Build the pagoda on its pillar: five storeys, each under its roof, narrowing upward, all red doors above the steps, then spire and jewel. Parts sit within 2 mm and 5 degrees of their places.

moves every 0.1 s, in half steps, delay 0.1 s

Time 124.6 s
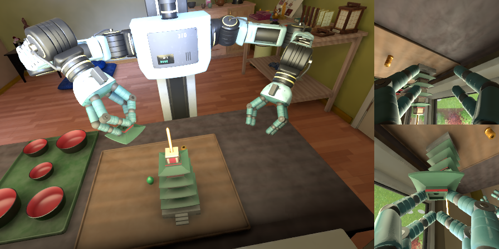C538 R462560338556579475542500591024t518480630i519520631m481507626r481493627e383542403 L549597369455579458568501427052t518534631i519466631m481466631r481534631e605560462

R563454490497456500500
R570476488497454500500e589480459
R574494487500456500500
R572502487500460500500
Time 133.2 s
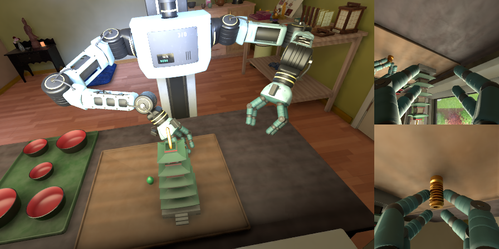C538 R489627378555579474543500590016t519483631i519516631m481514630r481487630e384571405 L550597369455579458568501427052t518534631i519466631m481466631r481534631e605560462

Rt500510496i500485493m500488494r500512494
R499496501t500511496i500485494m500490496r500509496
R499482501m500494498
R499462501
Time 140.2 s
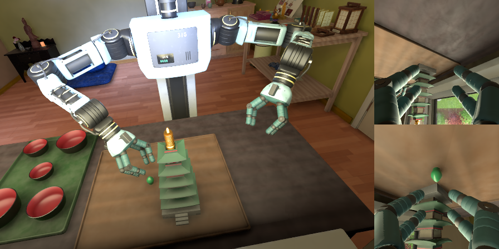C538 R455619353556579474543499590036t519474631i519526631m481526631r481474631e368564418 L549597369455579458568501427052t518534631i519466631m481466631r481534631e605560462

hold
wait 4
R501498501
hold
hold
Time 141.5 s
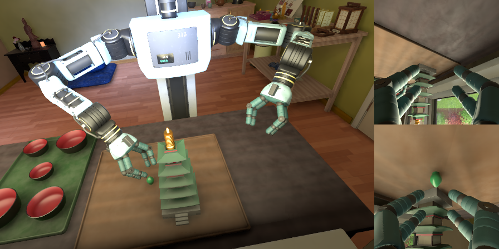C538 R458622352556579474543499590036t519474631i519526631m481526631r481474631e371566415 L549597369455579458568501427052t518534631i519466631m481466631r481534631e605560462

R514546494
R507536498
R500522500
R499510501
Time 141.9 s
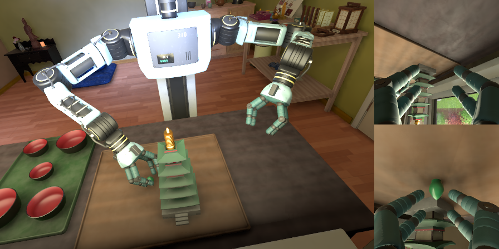C538 R460630351555579474542500591036t519474631i519526631m481526631r481474631e373569414 L549597369455579458568501427052t518534631i519466631m481466631r481534631e605560462

R499502501
hold
hold
R500500503t500505500i500494500m500495500r500505500
R499502501t500511500i500488500m500489500r500511500
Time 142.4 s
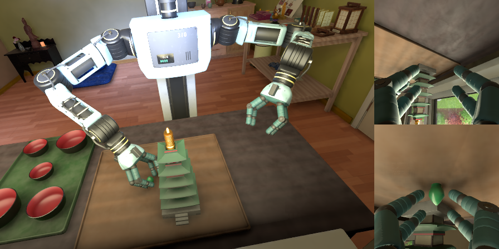C538 R460630351555579474543500590036t519474631i519526631m481526631r481474631e373569414 L550597369455579458568501427052t518534631i519466631m481466631r481534631e605560462

Rt500511500m500489500r500511500
Rt500501500i500497499m500497499r500503499
Rt500503498i500492497m500493497r500507497
R500498503t500508497i500486494m500489495r500511495
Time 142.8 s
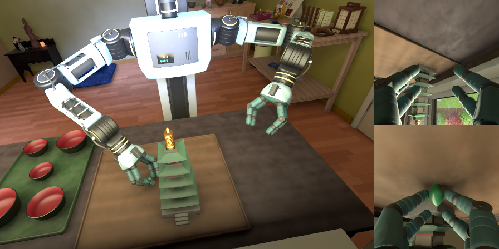C538 R460631351555579474543500590021t519481631i519519631m481517630r481483630e373569414 L550597369455579458568501427052t518534631i519466631m481466631r481534631e605560462

R500484503t500510496i500485494m500487495r500513495
R500464503t500510497i500485495r500510497
R499436501t500510497m500494498e492474500
R500414500m500496499e490466499
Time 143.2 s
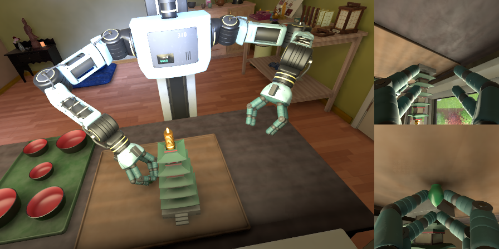C538 R460627351555579474543500590018t519483630i519517630m481507626r481494627e372567414 L549597369455579458568501427052t518534631i519466631m481466631r481534631e605560462

R503394500
R506382497
R513374495
R515372492
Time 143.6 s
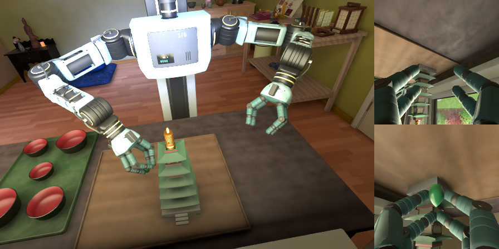C538 R461609350555579473543500590018t519483630i519517631m481506627r481494627e371561413 L549597369455579458568501427052t518534631i519466631m481466631r481534631e605560462

R521374489
R525374485e524460471
R530376482
R533376482
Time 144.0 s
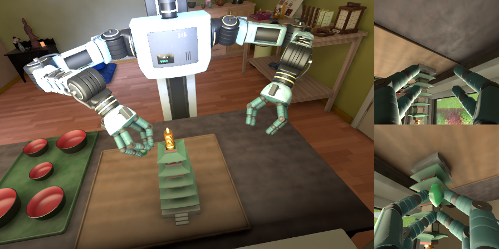C538 R464587348555579474543500590018t519483630i519517631m481506627r481494627e375554409 L549597369455579458568501427052t518534631i519466631m481466631r481534631e605560462

R534378480
R536380479
R544384473499500499500
R552394466
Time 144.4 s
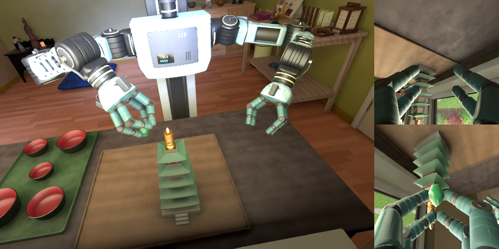C538 R470566344555579474542500591018t519483630i519517631m481506627r481494627e384547401 L549597369455579458568501427052t518534631i519466631m481466631r481534631e605560462

R563426460e583456459
R567458456e583464465
R559486462
R544500473
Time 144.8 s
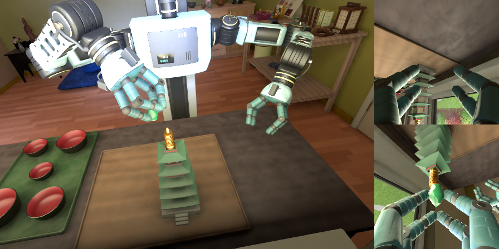C538 R481554336556579474542500591018t519483630i519517631m481506627r481494627e398541395 L550597369455579458568501427052t518534631i519466631m481466631r481534631e605560462

R525502485
R508502494
hold
hold
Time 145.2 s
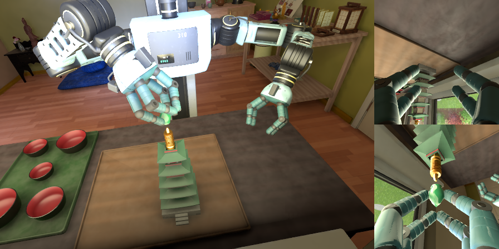C538 R486555334556579474542500591018t519483630i519517631m481506627r481494627e401541394 L550597369455579458568501427052t518534631i519466631m481466631r481534631e605560462

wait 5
R497500503
hold
hold
hold
R499506501
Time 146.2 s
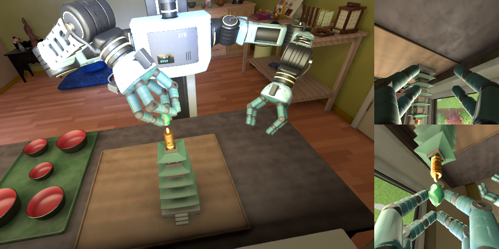C538 R486555334556579473543500590018t519483630i519517631m481506627r481494627e401541394 L550597369455579458568501427052t518534631i519466631m481466631r481534631e605560462

R500514500
R500522500503500500500
R500526500
R499524501
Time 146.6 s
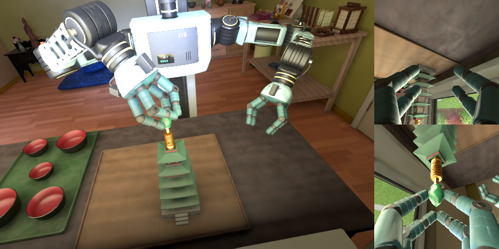C538 R486558333556579474543499590018t519483630i519517631m481506627r481494627e401542394 L550597369455579458568501427052t518534631i519466631m481466631r481534631e605560462

R499520501
hold
hold
hold
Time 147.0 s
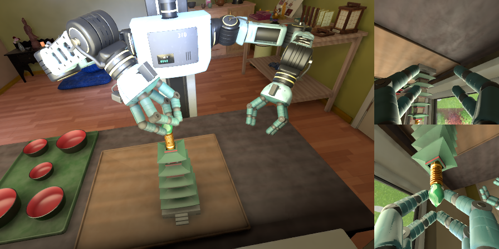C538 R486561333556579474543499590018t519483630i519517631m481506627r481494627e401544394 L550597369455579458568501427052t518534631i519466631m481466631r481534631e605560462

hold
R497498503497500500500t500505498i500492497m500498499r500502499
Rt500499500i500501500m500501500r500500501
Rt500498500i500502500m500502500r500498500
R500496503t500496500i500504500m500504500r500496500
R497492503t500489500i500510500m500514502r500485501
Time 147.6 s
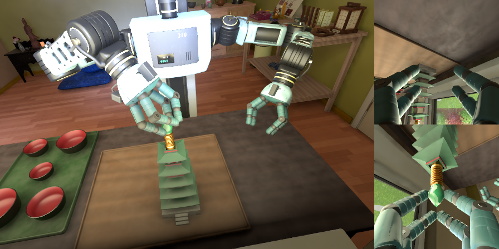C538 R486561333556579474543500590022t519481630i519519631m481508627r481492628e400544394 L550597369455579458568501427052t518534631i519466631m481466631r481534631e605560462

R495486506t500480500i500519500m500526503r500474503
R482480511t500485500m500525503r500475503
R468476517t500491500i500511500m500518502r500482502
R447474525
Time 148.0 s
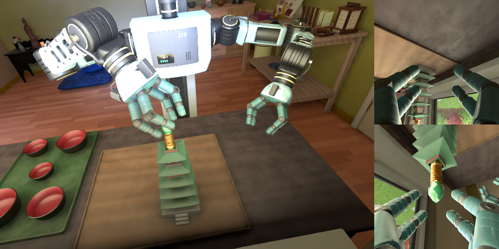C538 R485559334556579474543500590056t519463630i519535631m481531630r481469631e398543395 L550597369455579458568501427052t518534631i519466631m481466631r481534631e605560462

R433478531m500505500r500495500
R422482538
R418488539e432502536
R424490536m500501500
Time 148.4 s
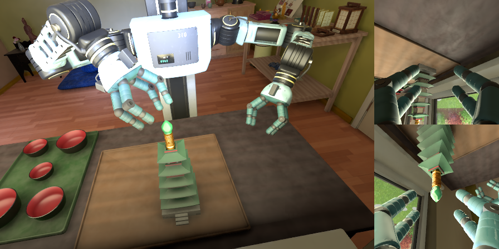C538 R474555339556578473543501590059t519462631i519538631m481538631r481463631e388543400 L550597369455579458568501427052t518534631i519466631m481466631r481534631e605560462

R435492533
R450494525
R464496519
R479498511
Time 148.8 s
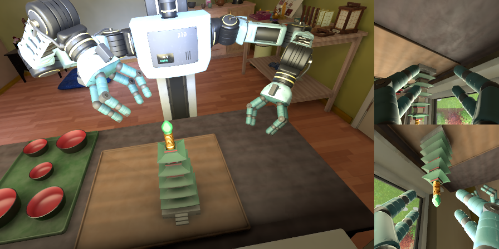C538 R463554344556579473543501590059t519462631i519538631m481538631r481462631e380544405 L549597369455579458568501427052t518534631i519466631m481466631r481534631e605560462

hold
hold
hold
hold
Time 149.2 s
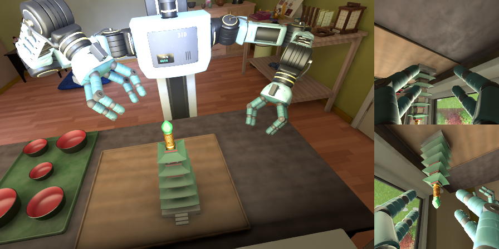C538 R461554345556579474543500590059t519462631i519538631m481538631r481462631e379544405 L550597369455579458568501427052t518534631i519466631m481466631r481534631e605560462

hold
hold
hold
hold
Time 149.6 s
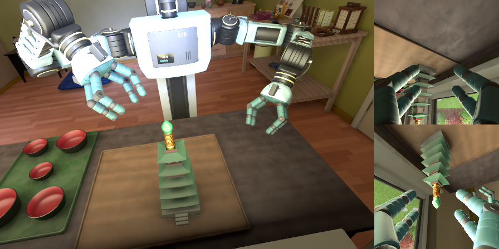C538 R461554345556579474543500590059t519462631i519538631m481538631r481462631e379544405 L549597369455579458568501427052t518534631i519466631m481466631r481534631e605560462

hold
hold
hold
hold
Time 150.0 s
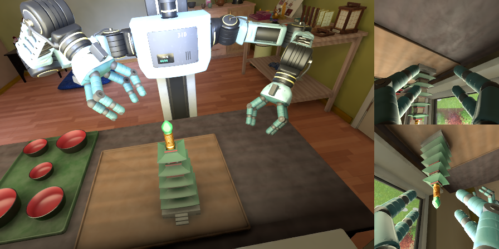C538 R461554345556579474543500590059t519462631i519538631m481538631r481462631e379544405 L550597369455579458568501427052t518534631i519466631m481466631r481534631e605560462

done
